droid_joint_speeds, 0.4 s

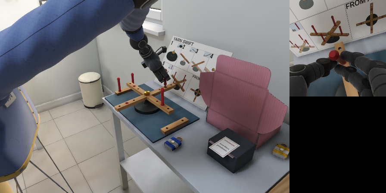R joints 120 11 -114 110 -52 -11 -81, 779 179 143, 50 27 -82, 8 -96 -27, 0, tips 0 -12 175, 15 14 178, -15 4 175. Torso joints 519. Base. Camera 462 -778 617, 19 84 -50, 97 -25 -4

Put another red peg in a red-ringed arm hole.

[-0.01, 0.00, -0.01, 0.00, 0.01, -0.04, -0.01, 1.00, 0.000, 0.000, 0.000, 0.000, 0.000, 0.000, 0.000, 0.000, 0.000, 0.000, 0.000, 0.000, 0.000]
